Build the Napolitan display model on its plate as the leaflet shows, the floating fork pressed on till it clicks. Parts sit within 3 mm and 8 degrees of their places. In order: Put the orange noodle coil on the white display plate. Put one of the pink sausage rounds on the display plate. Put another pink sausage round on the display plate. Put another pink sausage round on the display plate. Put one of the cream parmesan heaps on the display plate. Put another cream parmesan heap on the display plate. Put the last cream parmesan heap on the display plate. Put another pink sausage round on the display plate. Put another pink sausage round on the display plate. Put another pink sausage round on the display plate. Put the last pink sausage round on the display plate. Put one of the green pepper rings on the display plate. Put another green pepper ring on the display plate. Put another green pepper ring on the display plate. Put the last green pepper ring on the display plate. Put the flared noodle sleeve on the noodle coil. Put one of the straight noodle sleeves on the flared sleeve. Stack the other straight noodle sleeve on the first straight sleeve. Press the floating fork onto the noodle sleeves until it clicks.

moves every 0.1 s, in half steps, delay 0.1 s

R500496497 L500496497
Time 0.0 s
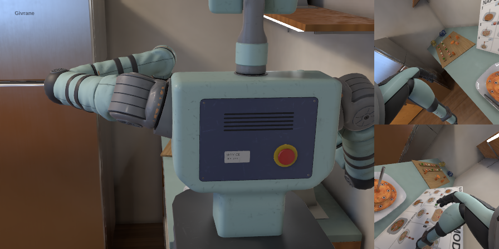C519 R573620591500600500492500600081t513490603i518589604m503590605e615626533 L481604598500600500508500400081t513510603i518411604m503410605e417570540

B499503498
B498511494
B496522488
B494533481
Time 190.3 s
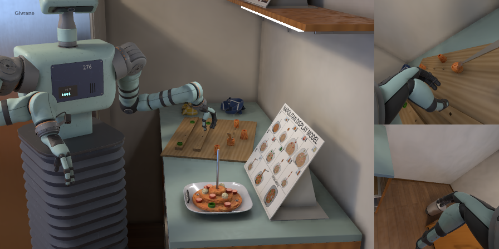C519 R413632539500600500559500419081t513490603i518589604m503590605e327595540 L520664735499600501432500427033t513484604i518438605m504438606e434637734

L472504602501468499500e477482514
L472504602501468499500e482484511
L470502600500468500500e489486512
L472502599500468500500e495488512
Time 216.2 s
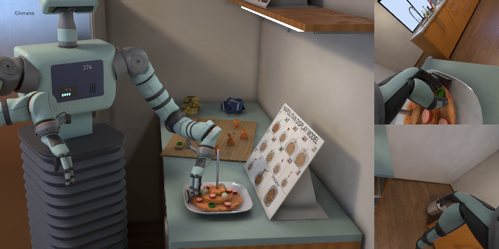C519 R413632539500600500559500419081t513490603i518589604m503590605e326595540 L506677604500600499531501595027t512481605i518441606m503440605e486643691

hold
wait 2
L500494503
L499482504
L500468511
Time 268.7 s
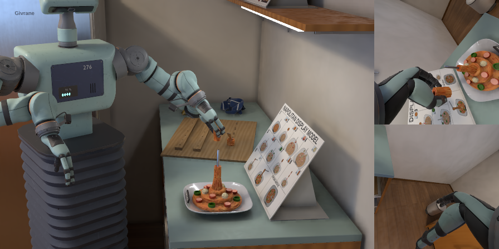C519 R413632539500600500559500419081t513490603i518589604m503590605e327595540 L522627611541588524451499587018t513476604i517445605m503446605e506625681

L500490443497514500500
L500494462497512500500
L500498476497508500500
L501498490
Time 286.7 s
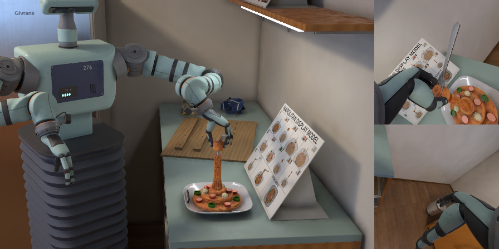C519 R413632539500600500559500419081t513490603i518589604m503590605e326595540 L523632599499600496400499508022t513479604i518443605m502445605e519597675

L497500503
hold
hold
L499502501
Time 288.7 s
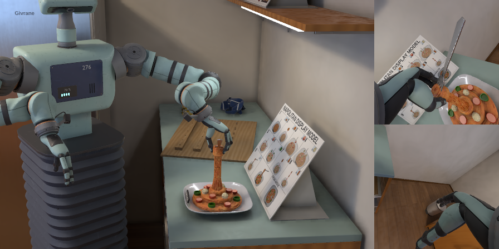C519 R413632539500600500559500419081t513490603i518589604m503590605e327595540 L523637599500600495400500508021t510478604i520444605m504444604e518601675

L497496500
L497494500
L497494500
hold
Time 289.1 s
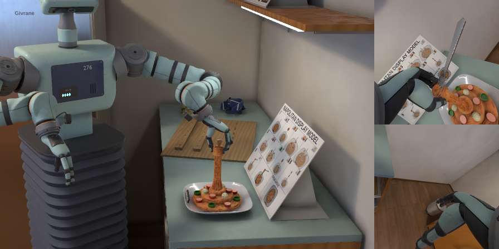C519 R413632539500600500559500419081t513490603i518589604m503590605e326595540 L523637599499600496400499508021t510478604i520444605m504444605e519600675

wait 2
L497496500
L497498500t505471489i497519493m500510497
Lt502490498i499507499m500503499
Lt500501500i500499500m500499500
Lt500501500i501499500m500499500
Lt500501500i501498500m500498500
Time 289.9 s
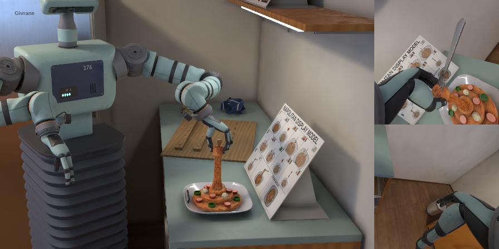C519 R413632539500600500559500419081t513490603i518589604m503590605e326595540 L523637599499600495400500508024t510480604i519443605m504444605e519600675

Lt500501500i500498500m500498500
Lt501506500i500495500m501494500
L499498501t502511500i499490500m500488500
Lt502508500i499492500m500490500
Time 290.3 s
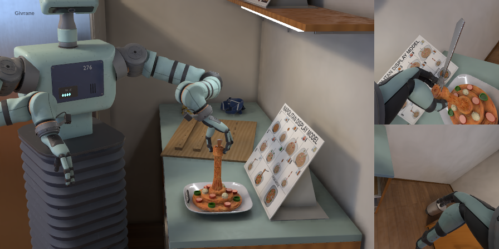C519 R413632539500600500559500419081t513490603i518589604m503590605e326595540 L523637599499600496400499508032t510484604i520439605m504439605e519600675

Lt502504500i498495500m500495500
hold
Lm500501500
hold
L499496501
L499494501t500499500
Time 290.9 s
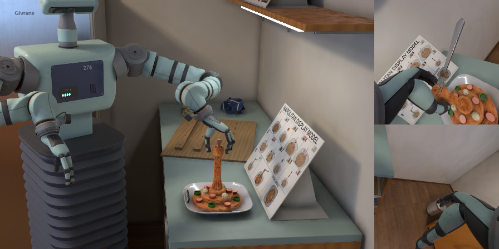C519 R413632539500600500559500419081t513490603i518589604m503590605e326595540 L523637599499600496400499508045t512490604i518432605m504432605e519600675

L499484501
L499472501
L499466501
L500464508500502500500t500501500i500499500m500499500
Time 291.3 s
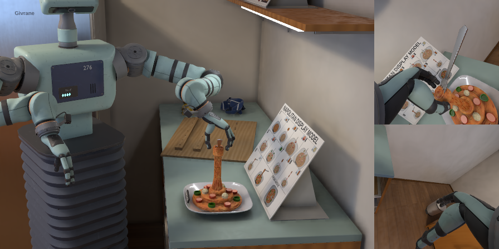C519 R413632539500600500559500419081t513490603i518589604m503590605e326595540 L523633599499600495400499508044t512489604i518432605m504432605e519598675

L501464534501508499500e504484534
L504466564501516499500t500503500i500497500m500497500e503482568
L509478587503522500500e497480601
L511490603503524500500e487474621
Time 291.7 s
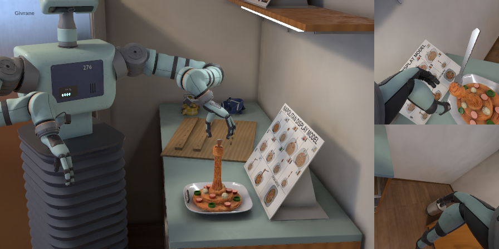C519 R413632539500600500559500419081t513490603i518589604m503590605e326595540 L524626608499600496401500517047t512490604i518431605m504430605e520593683

L513494607503524500500t500503500i500497500m500498500
L511494603503524500500m500498500
L508492580503520500500t500504500i500497500m500497500
L504494558503516500500i500498500
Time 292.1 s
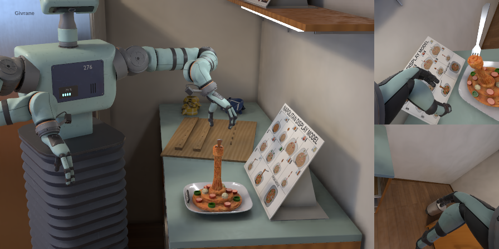C519 R413632539500600500559500419081t513490603i518589604m503590605e326595540 L527625632499600498407500536054t512494604i518427605m504428605e513578716

L503496547503514500500e464424548
L500496544501514499500t500502500i500498500m500498500e465480550
L502496551501514499500
L505494559501512499500
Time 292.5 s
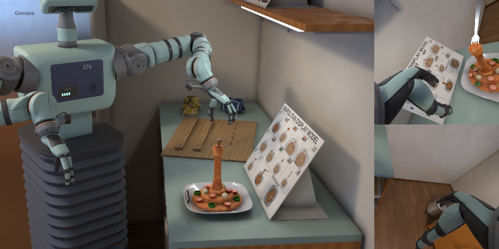C519 R413632539500600500559500419081t513490603i518589604m503590605e326595540 L527625640500600499411500546058t512496604i518426605m504426605e507570725

L506496549503508500500m500499500
L504498531503504500500
L499498513
hold
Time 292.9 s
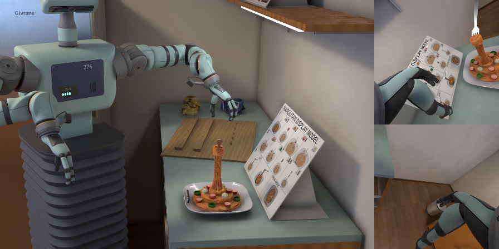C519 R413632539500600500559500419081t513490603i518589604m503590605e326595540 L529624650500600500414500551059t512497604i518425605m504425605e500583735

L497496500500500500500
hold
hold
hold
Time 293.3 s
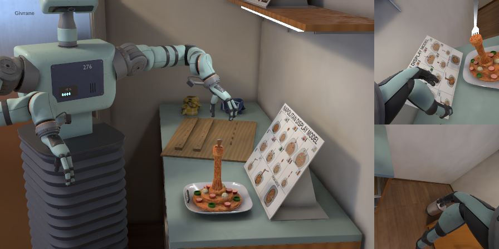C519 R413632539500600500559500419081t513490603i518589604m503590605e327595540 L529624649500600500414500551059t512497604i518425605m504425605e499584736

hold
hold
hold
hold
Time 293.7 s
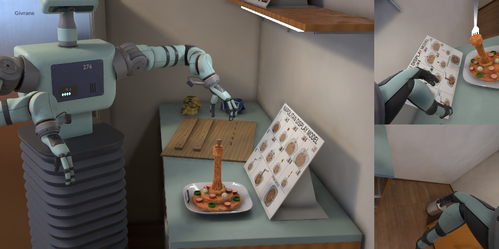C519 R413632539500600500559500419081t513490603i518589604m503590605e327595540 L529624649500600500414500551059t512497604i518425605m504425605e499584736

hold
hold
hold
hold
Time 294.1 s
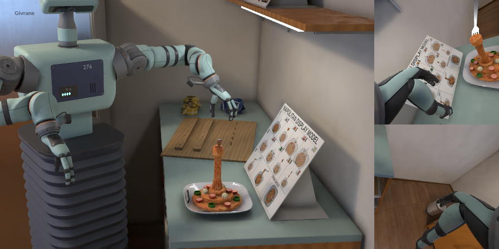C519 R413632539500600500559500419081t513490603i518589604m503590605e327595540 L529624649500600500414500551059t512497604i518425605m504425605e499584736

done
